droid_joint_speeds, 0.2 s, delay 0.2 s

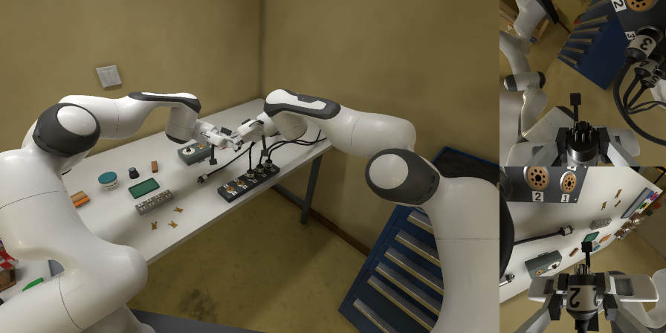R joints 9 55 40 62 27 56 -44, 692 171 1046, -21 81 -55, -80 18 57, 45. L joints -45 48 57 98 39 70 -81, 681 181 1026, -21 -95 -23, 83 -4 -56, 31. Camera -78 13 1528, 78 12 -61, 15 -99 0

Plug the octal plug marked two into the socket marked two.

[-0.01, -0.01, 0.00, 0.02, 0.00, -0.02, -0.01, 0.94, 0.01, 0.00, 0.00, 0.00, 0.00, 0.00, 0.00, 1.00]
